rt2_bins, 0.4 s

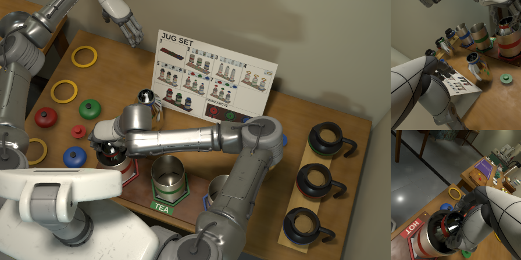R 360 187 218, 0 0 -100, -26 97 0, 51, tips 13 17 134, 25 83 136, 6 85 136, -11 77 131. L 706 326 308, -1 0 -100, 27 96 0, 104, tips 8 16 130, 25 -119 132, 7 -119 132, -11 -119 128. Base. Camera -18 -285 1528, 38 18 -91, 42 -91 0

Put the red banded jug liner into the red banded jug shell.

0 128 128 128 128 128 128 110 128 120 128 128 134 128 128 133 128 128 132 128 128 128 128 128 128 128 0 128 128 128 128 128 128 128 128 128 128 128 128 128 128 128
